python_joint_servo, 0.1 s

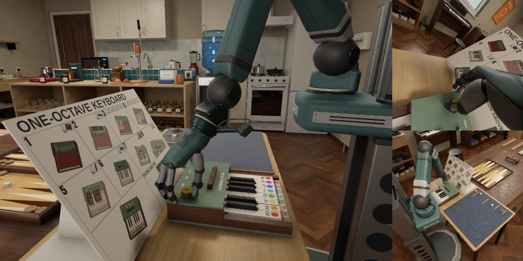R joints -53 40 120 -16 0, 361 422 70, 0 0 -100, 61 80 0, 35, tips 20 21 125, 24 71 125, 6 71 125. Torso joints 635. Base. Camera 163 828 341, 37 -89 -28, -93 -38 -1
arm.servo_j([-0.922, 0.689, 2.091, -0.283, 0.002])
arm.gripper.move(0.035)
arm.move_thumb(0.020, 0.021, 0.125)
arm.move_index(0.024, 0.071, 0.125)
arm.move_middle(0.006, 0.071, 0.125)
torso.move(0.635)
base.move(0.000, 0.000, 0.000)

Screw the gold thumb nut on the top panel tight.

arm.servo_j([-0.921, 0.690, 2.090, -0.286, 0.001])
arm.gripper.move(0.017)
arm.move_thumb(0.018, 0.029, 0.123)
arm.move_index(0.024, 0.071, 0.126)
